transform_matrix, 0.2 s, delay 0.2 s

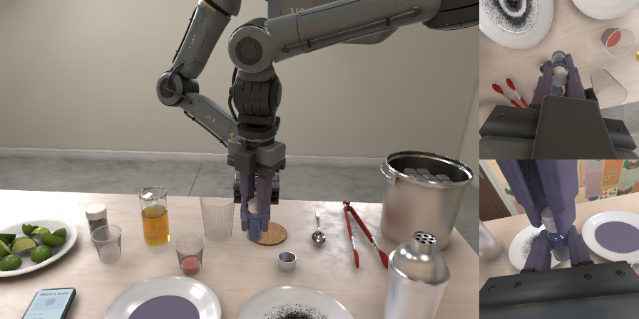R 420 -38 151, 91 33 -26, 34 -94 0, 29. L 418 -39 196, 0 0 -100, -19 -98 0, 23. Base. Camera 987 182 545, -84 -37 -40, -41 91 0
right matrix: 0.243 0.340 0.908 0.420 0.086 -0.940 0.330 -0.038 0.966 -0.002 -0.257 0.151; gripper: 0.029
left matrix: 0.981 -0.193 -0.004 0.418 -0.193 -0.981 0.003 -0.039 -0.005 -0.002 -1.000 0.196; gripper: 0.023
base: 0.000 0.000 0.000

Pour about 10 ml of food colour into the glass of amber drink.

right matrix: 0.243 0.339 0.909 0.420 0.084 -0.941 0.329 -0.039 0.967 -0.003 -0.257 0.152; gripper: 0.000
left matrix: 0.994 -0.105 -0.003 0.418 -0.105 -0.994 0.002 -0.039 -0.003 -0.002 -1.000 0.201; gripper: 0.000
